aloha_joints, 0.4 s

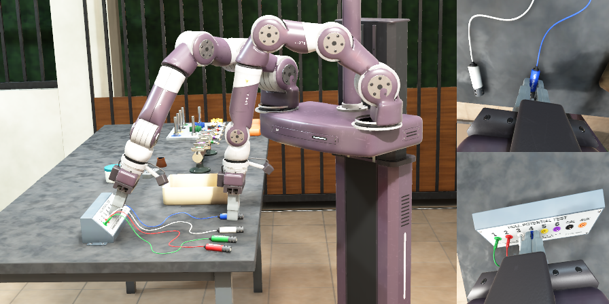R joints -3 65 1 79 -45 25 86, 615 -226 53, 29 -28 -91, -69 -72 0, 5. L joints -42 45 24 99 2 7 -6, 348 -68 14, 6 -6 -100, -73 -69 0, 15. Torso joints 733. Base. Camera 1575 1439 644, -61 -76 -23, -77 64 -4
[-0.729, 0.781, 0.413, 1.735, 0.028, 0.120, -0.111, 0.16, -0.054, 1.126, 0.017, 1.378, -0.782, 0.439, 1.502, 0.05, 0.733, 0.000, 0.000, 0.000]

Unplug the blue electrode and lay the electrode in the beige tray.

[-0.734, 0.699, 0.396, 1.781, 0.036, 0.175, -0.147, 0.08, -0.077, 1.042, 0.042, 1.457, -0.816, 0.435, 1.561, 0.00, 0.733, 0.000, 0.000, 0.000]
